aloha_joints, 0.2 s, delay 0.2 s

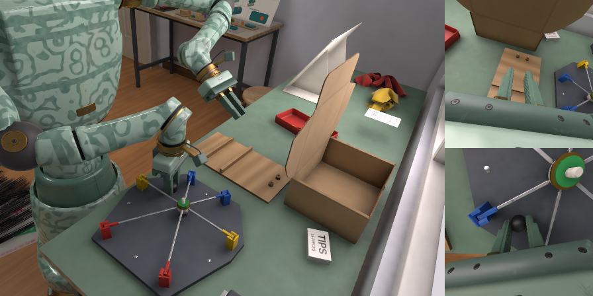R joints 59 4 -69 79 88 -118 -91, 464 13 26, 0 0 -100, 27 -96 0, 26. L joints 81 64 -102 134 30 -83 -63, 500 249 161, 82 0 -57, 1 -100 1, 20. Torso joints 298. Base. Camera 863 -413 596, -42 68 -60, 81 58 9
[1.407, 1.110, -1.775, 2.343, 0.522, -1.447, -1.091, 0.18, 1.027, 0.078, -1.205, 1.385, 1.529, -2.067, -1.585, 0.23, 0.298, 0.000, 0.000, 0.000]

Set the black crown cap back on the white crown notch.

[1.407, 1.110, -1.775, 2.343, 0.522, -1.447, -1.091, 0.18, 1.053, 0.088, -1.206, 1.421, 1.577, -2.108, -1.621, 0.00, 0.298, 0.000, 0.000, 0.000]
